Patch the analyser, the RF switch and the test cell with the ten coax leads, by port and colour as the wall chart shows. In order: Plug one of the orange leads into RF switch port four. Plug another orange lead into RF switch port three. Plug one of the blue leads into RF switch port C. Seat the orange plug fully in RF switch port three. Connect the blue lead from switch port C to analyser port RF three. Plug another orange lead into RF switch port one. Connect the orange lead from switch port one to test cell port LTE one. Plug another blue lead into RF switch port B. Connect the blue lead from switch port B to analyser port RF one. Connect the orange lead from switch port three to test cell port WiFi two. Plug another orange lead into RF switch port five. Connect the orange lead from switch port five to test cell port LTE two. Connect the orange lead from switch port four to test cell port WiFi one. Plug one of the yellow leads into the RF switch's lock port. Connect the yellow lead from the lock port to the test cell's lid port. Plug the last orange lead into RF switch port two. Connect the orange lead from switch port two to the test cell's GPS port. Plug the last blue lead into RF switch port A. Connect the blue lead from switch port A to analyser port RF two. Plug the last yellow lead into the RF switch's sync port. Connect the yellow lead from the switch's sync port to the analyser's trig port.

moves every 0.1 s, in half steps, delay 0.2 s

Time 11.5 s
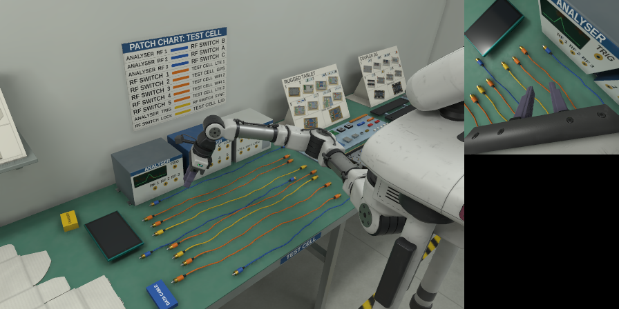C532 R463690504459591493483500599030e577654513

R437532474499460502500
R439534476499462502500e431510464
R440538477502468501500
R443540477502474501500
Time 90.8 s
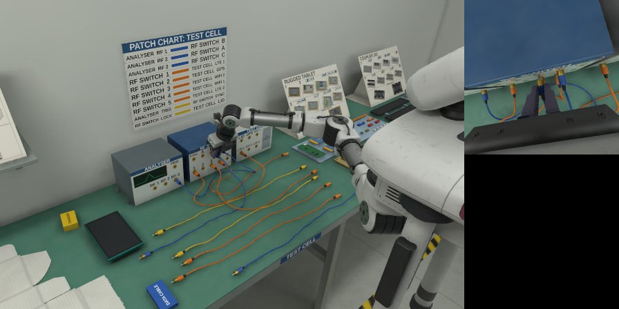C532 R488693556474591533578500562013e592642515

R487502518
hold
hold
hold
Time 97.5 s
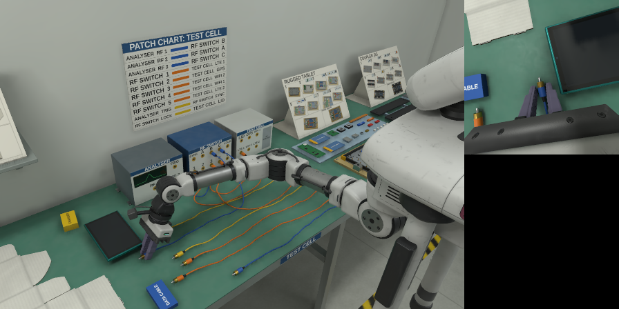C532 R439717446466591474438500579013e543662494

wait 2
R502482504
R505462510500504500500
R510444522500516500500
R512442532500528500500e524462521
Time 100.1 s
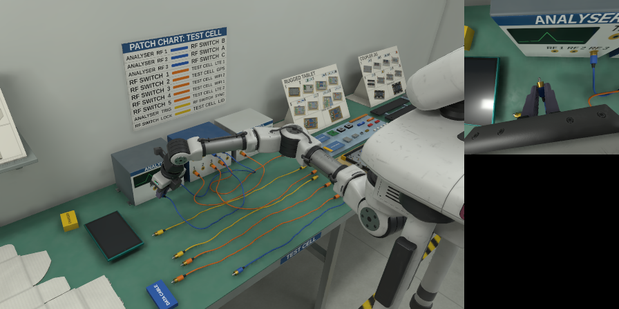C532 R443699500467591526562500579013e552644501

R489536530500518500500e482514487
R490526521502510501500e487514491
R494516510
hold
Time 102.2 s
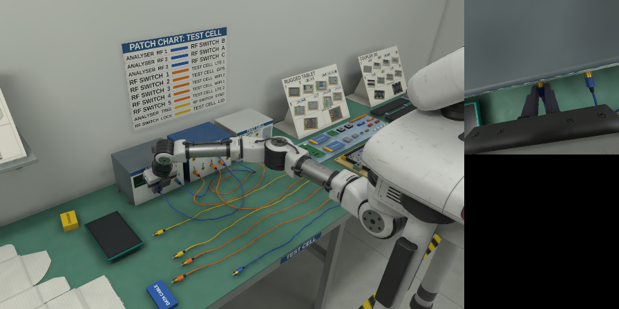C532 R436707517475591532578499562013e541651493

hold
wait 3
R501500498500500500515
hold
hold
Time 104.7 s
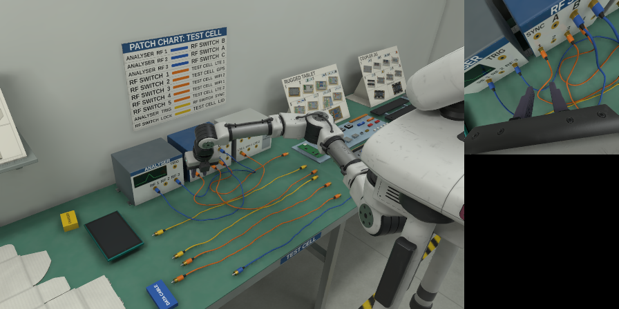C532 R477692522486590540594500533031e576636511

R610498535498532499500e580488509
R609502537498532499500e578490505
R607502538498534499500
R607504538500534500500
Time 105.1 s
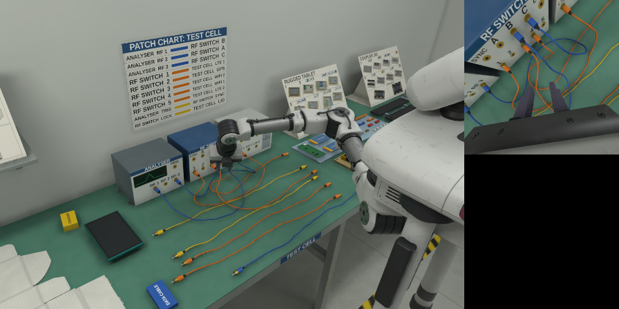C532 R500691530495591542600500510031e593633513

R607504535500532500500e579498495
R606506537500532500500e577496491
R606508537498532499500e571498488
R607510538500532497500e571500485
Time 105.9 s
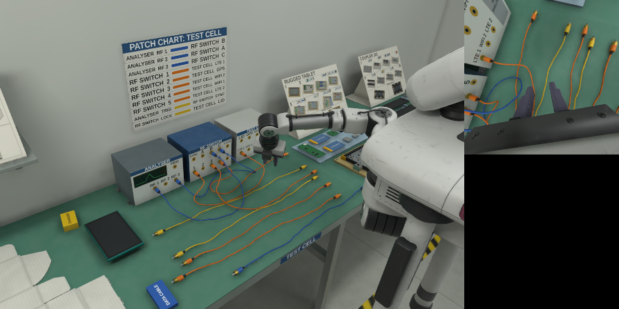C532 R546694546516590540593500463031e626632510

R603520537498532499500e557510478
R602524536500530500500e552508477
R599526536501526498500e549510477
R587530531500520500500e541514480
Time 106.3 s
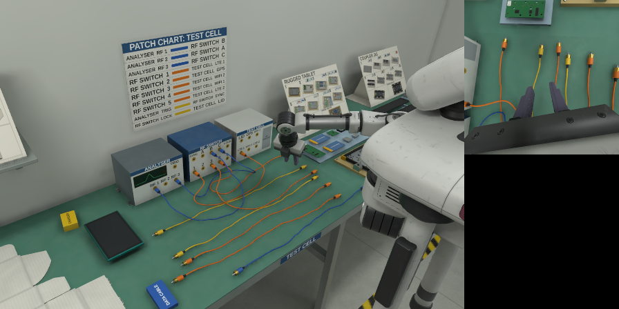C532 R568697554524591534582500443031e639634506

R571532525500512500500
R551528518500506500500
R530522511
R514512505
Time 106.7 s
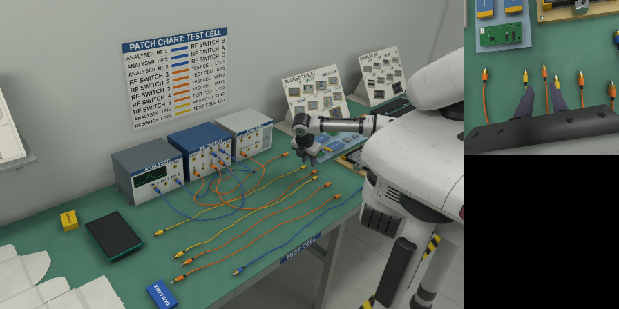C532 R586703560529591530572500431031e649637501

hold
hold
hold
hold
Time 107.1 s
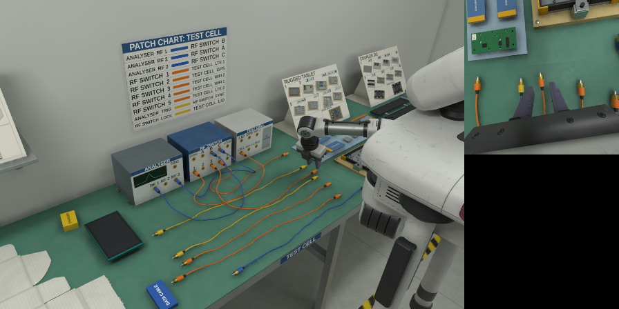C532 R590706562529591530572500430031e651639500

R503516505500506500500
R508532512500510500500
R509542514500512500500e488520511
R509542514500510500500e489516509
R508536509e495520506
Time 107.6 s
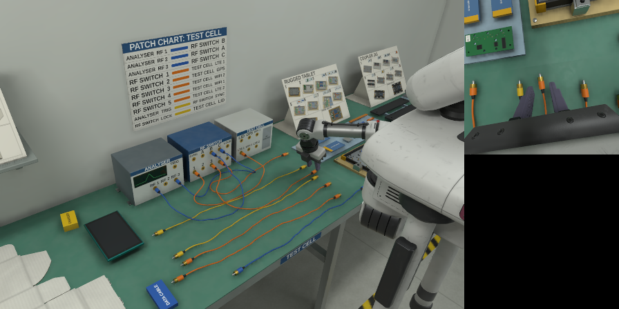C532 R591711563531591529568500427031e650641501

R503526505e502516501
R502516501
hold
hold
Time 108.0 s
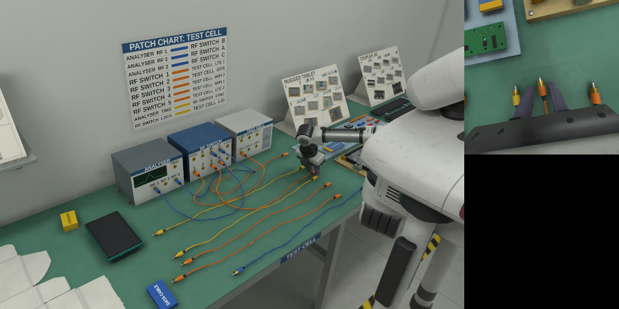C532 R592717565532591527566500425031e649645502

R502504501500500500469
hold
hold
hold
hold
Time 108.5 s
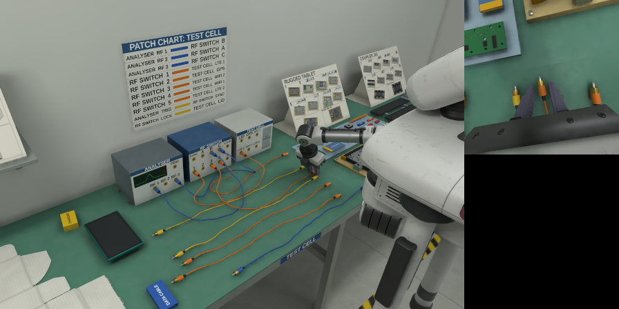C532 R593717565532591528566500425022e649645502

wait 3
R496484499
R491462498500496500500
R479444497500486500500
R464442498500474500500e494464498
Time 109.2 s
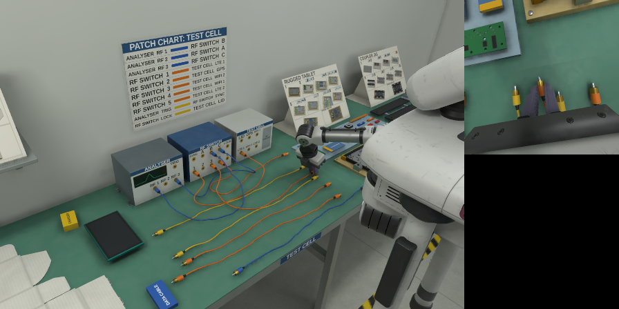C532 R592716565532591528566500425013e649644502

R456450502501464498500
R452458506500462500500
R451466508500462500500
R450472509500462500500
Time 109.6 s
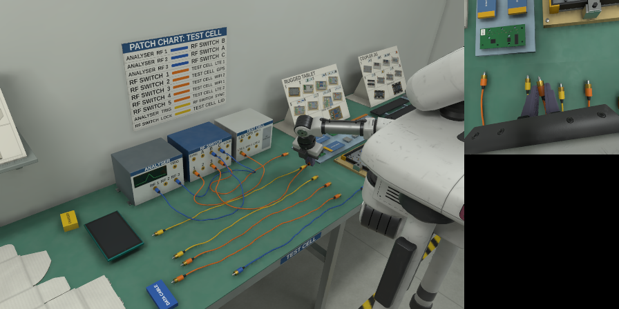C532 R586705565527590533578500437013e648638501

R448478511500460500500e486492507
R444480512500462500500e482490508
R444484512502462501500e481496510
R444488512502462501500e484504510
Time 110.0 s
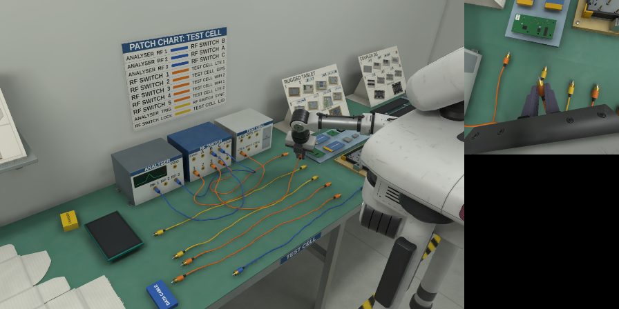C532 R575699567517591539592500461013e646636503

R444490515500460500500e482508511
R443492517500460500500e478508513
R441496515500462500500e475506513
R443500517500462500500e475510513
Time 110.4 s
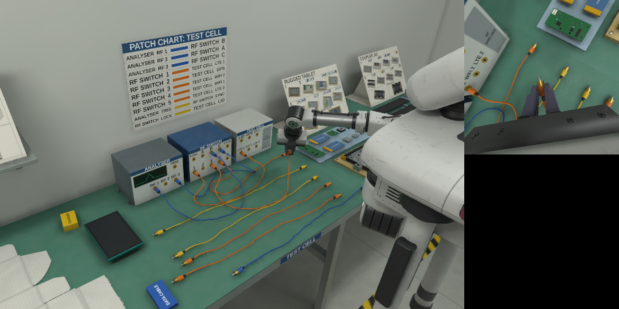C532 R563696569505591542599500489013e642636505

R443504517500462500500e475512513
R445506518500462503500
R446510519502462501500
R448516521500462500500
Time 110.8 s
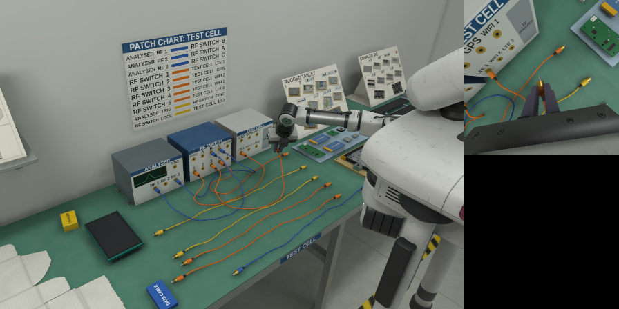C532 R551696573493591542599499517013e636638508

R449522519500462500500
R453526520500462500500
R459532523502466501500
R463534524502472501500e468528512
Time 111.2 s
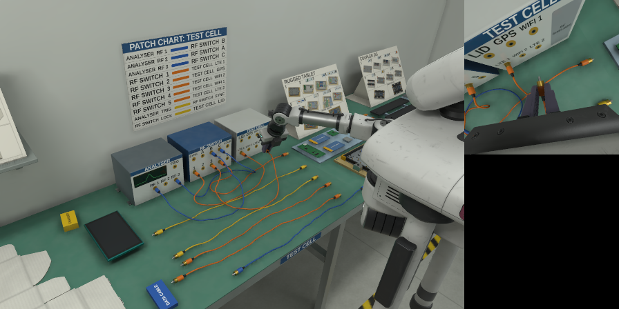C532 R540699577482591538590500544013e630643511

R474534520500482500500e475516507
R483528514500490500500e478516507
R491516508
hold
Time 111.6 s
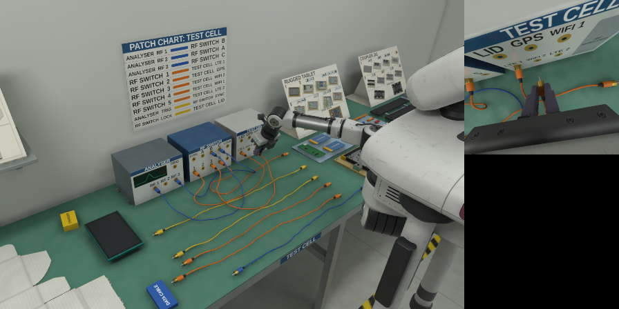C532 R532706581474591533579500561013e624649513

hold
hold
hold
hold
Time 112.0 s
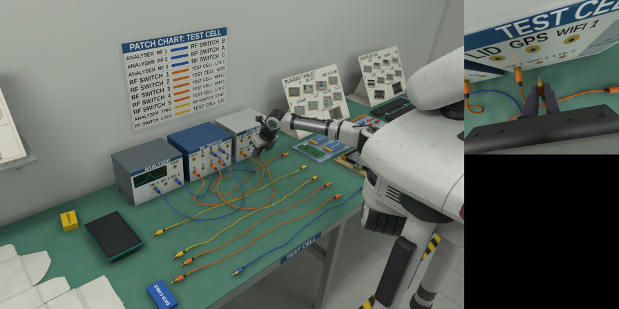C532 R531708582473591533578500562013e623651513

hold
R497498513
R492498525
R489500528
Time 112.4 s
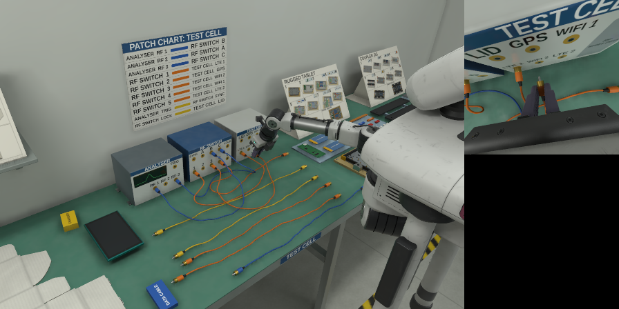C532 R531708582473591533578500562013e623651513

R487500524
R486498522
R484498518
R486500517
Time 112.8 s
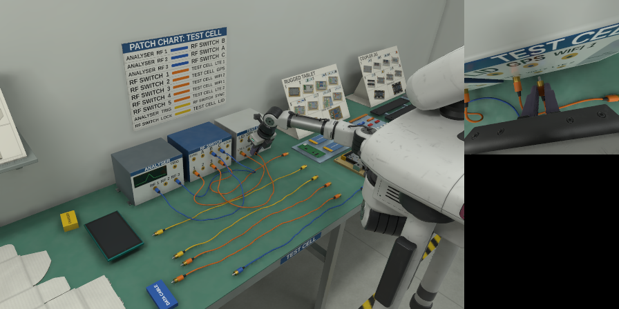C532 R529708587473591533578500562013e618652515

R486500519
R488500516
hold
hold
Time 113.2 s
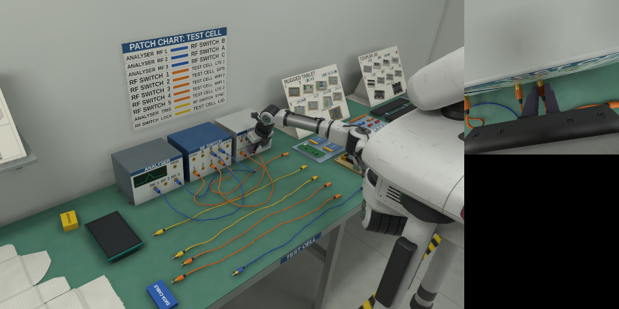C532 R527708590474591532578500562013e613652515

R497500503
R498500499
R500500497
hold
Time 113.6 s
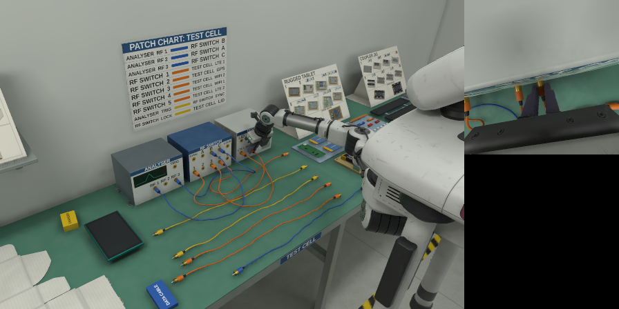C532 R526708590474591532578500562013e613652515

hold
R500500497500500500515
hold
hold
hold
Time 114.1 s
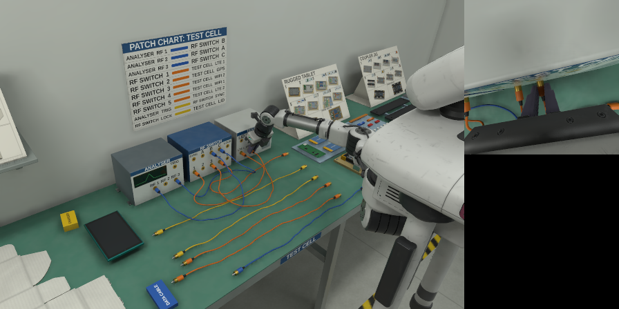C532 R526708590474591533578500562013e614653515

R502500501
hold
hold
hold
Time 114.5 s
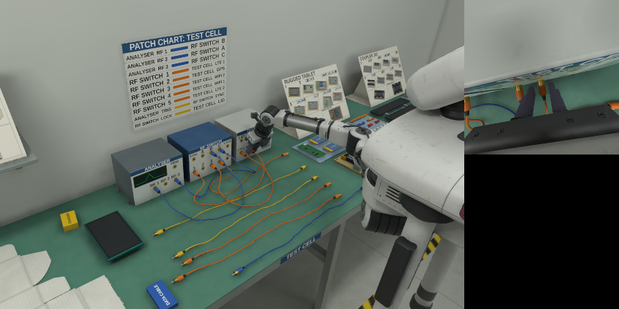C532 R526708590474591533578500562028e614652515

hold
R507482492500500500503
R511464478500498500500e525474495
R507450453500494500500e536460492
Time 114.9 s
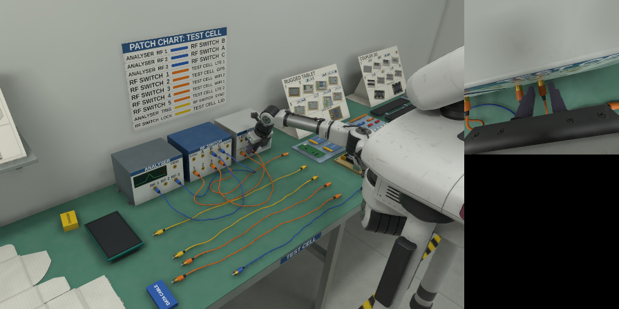C532 R526708590474591533578500562028e614653515

R498448426500488500500
R485456407500478500500
R475464395500470500500
R466476390498466499500e522486493
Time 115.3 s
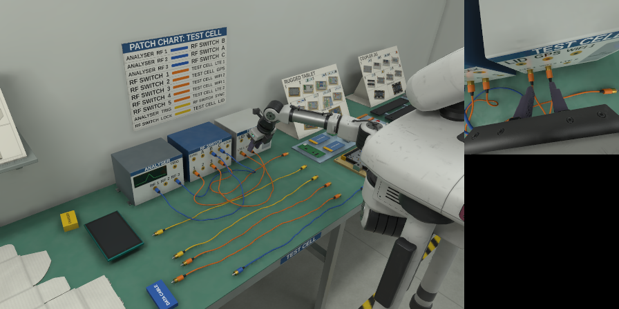C532 R527698578472590532574500567031e621646514

R463482391498464499500e515488495
R461486389497462500500e508492497
R459490389499462502500e504498498
R456492390500462500500e493500502
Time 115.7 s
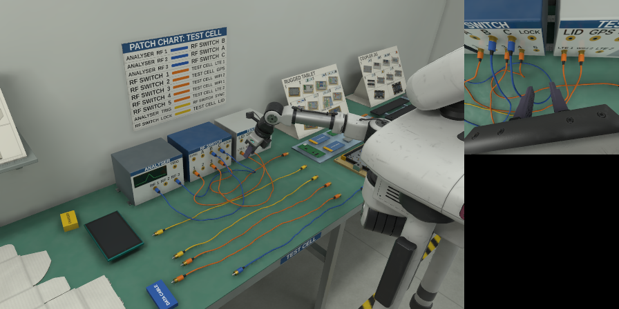C532 R521692556465591524556499583031e627643512

R456496390498460499500e485504505
R456498390498462499500e478506507
R456500390499462502500e475506507
R456502390499462502500e469506508
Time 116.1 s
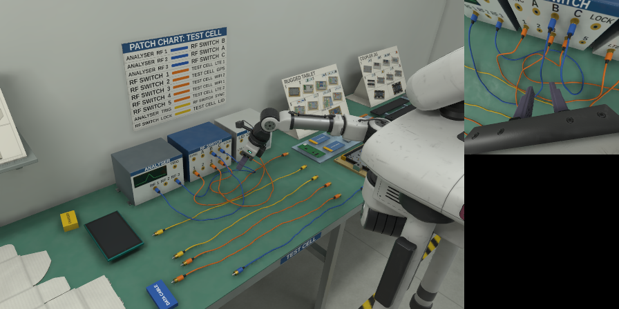C532 R512691533460591513531499595031e626643512

R454504391500462500500e462506510
R455506394500462500500e452502509
R455506394498462499500
R456508392498462499500
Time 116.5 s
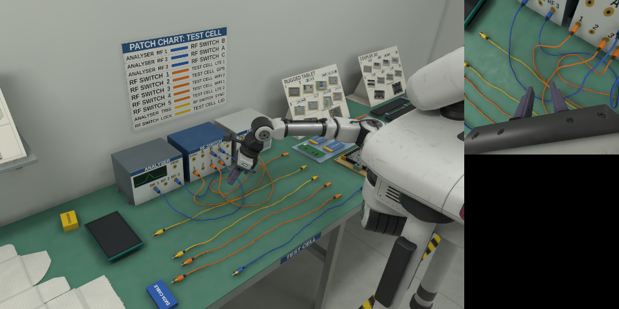C532 R502692509458591502503499600031e619644514

R456510392499464502500e434512506
R455512394499464502500e431506503
R455514394500462500500
R455516394500462500500
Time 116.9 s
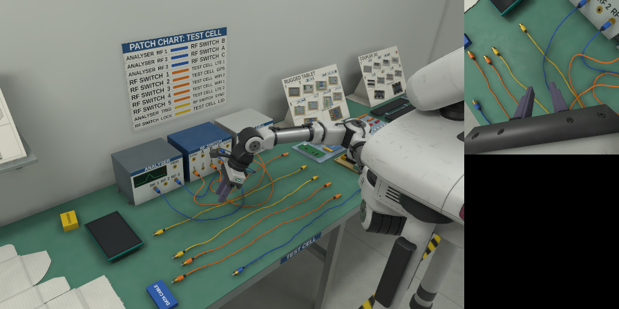C532 R493694487459591490477500597031e607645516

R456520395500464500500e417516494
R456524398500466500500e414512489
R457528401499468502500e415518484
R461532410499476502500e427518484
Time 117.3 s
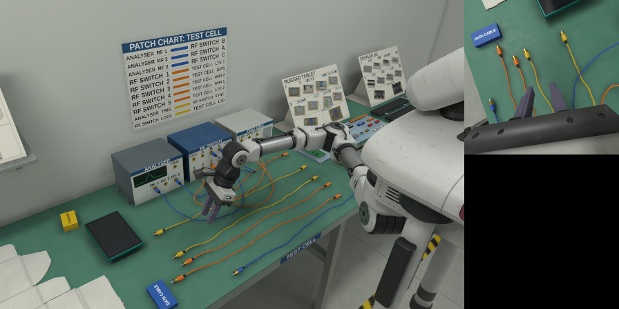C532 R484697464463591480451500587031e590647515

R468532427500484500500
R478528449500492500500
R488522468
R495512488
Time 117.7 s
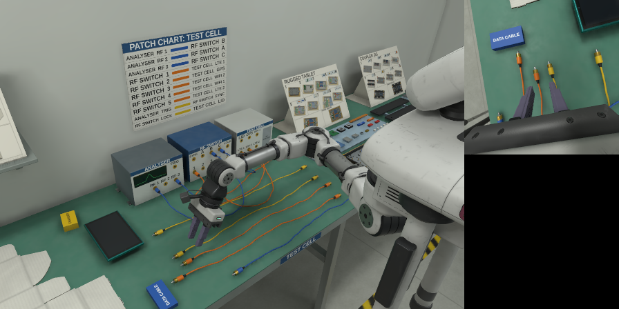C532 R476704447467591474438500578031e573651512

R498504496
hold
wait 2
R494516495
R488532487
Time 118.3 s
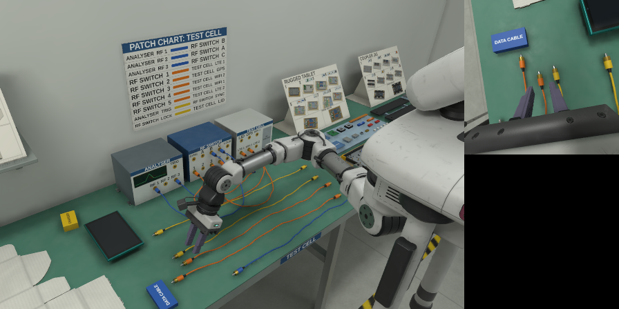C532 R475706444467591474438500578031e570652510

R485542484e480516496
R486540485500502500500e483514493
R491534492e487514494
R494526495e493512496
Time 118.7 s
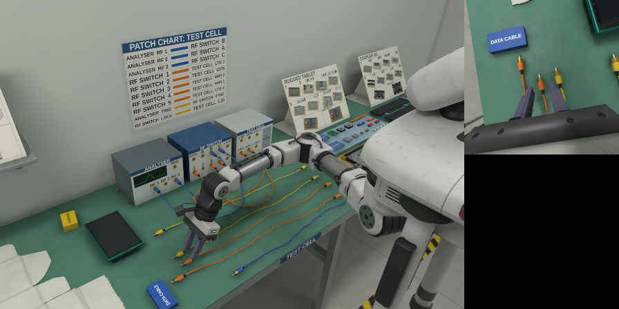C532 R473712442467591474438500578031e567655509

R497516497
hold
R500502500
R500502500500500500469
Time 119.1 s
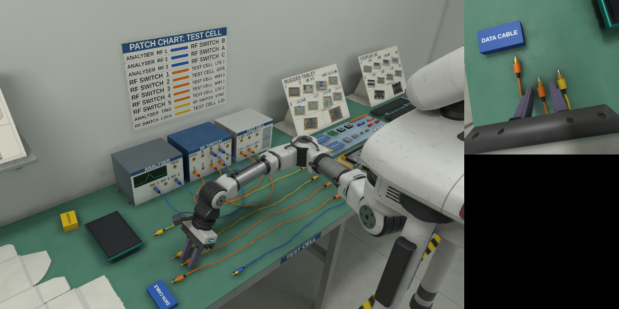C532 R471717441467591474438500579031e565657508

hold
hold
hold
hold
hold
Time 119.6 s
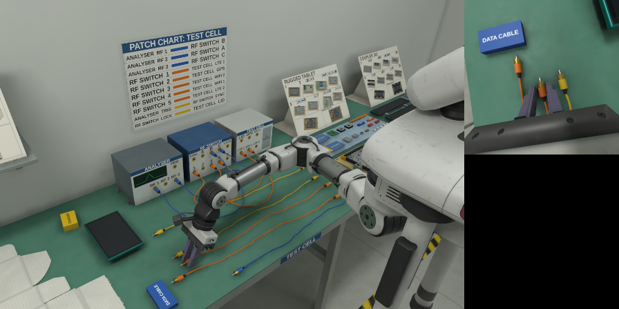C532 R472717441467591474438500579014e565658508

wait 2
R503482505
R508462512500502500500
R519444533500508500500
R529438555500516500500
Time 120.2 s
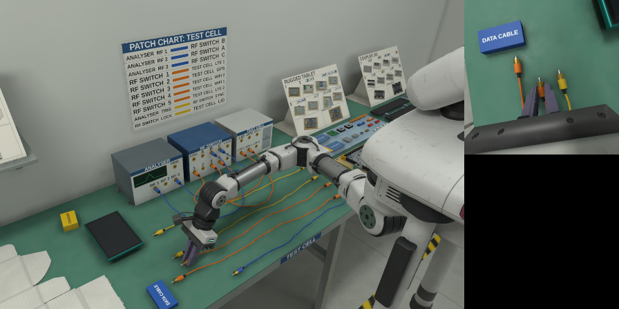C532 R472716441467591474438500579013e566657508

R536440571500526500500e568456522
R537450580500534500500
R538458584500536500500
R538462584500536500500
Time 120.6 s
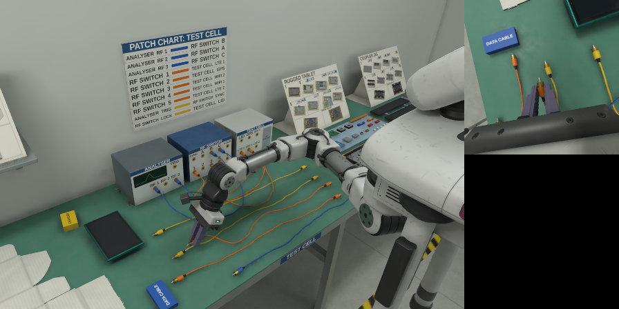C532 R477704451463590478448500585013e576650512

R537466585498538499500e571474509
R537470585498538499500e565470504
R537472588501538498500
R537474591501538498500
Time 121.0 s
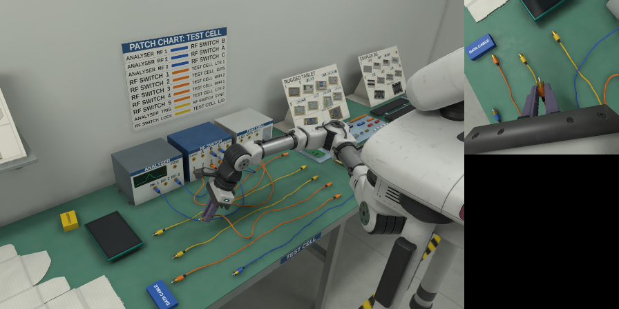C532 R485696469459590488473500596013e591645515

R537476591500538500500
R537480591500538500500e555482495
R536480590500538500500e546478493
R536482590500538500500e542478492
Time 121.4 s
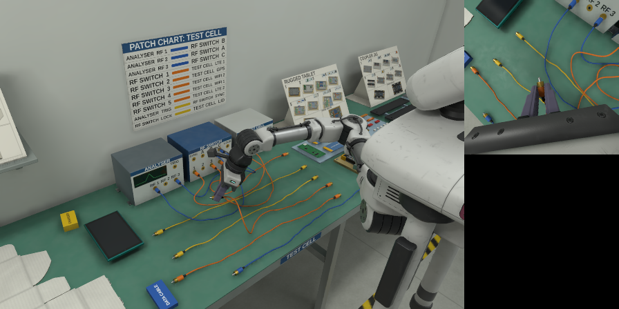C532 R493690488458591500500500600013e605641515

R536484593500538500500
R535488594501538498500
R535490594501538498500
R533492593500538500500e524490494
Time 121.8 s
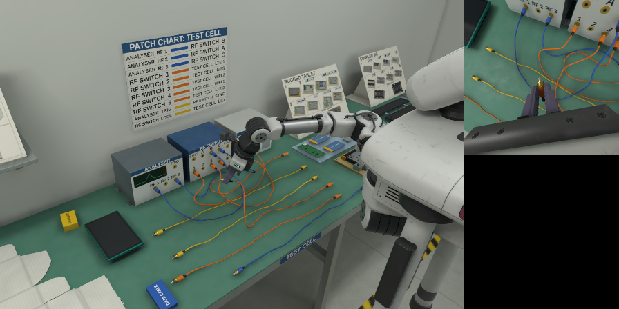C532 R501686507459591511528501596013e614637514

R533494596500538500500e521490494
R532498594503538500500e512488495
R529504594501538498500e504496498
R526510595500538500500e497498500
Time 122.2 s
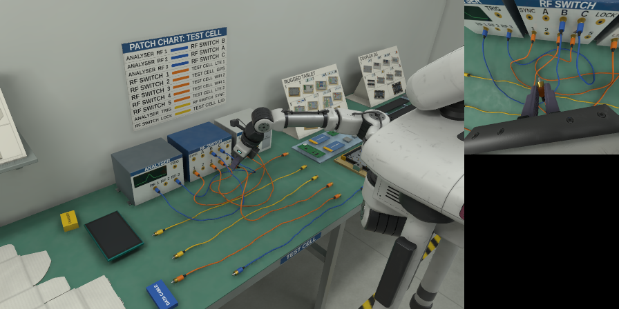C532 R508684527464591522553501585013e619635513

R518524595500532500500
R510538591502524501500
R495554573502514501500
R484566552501506498500
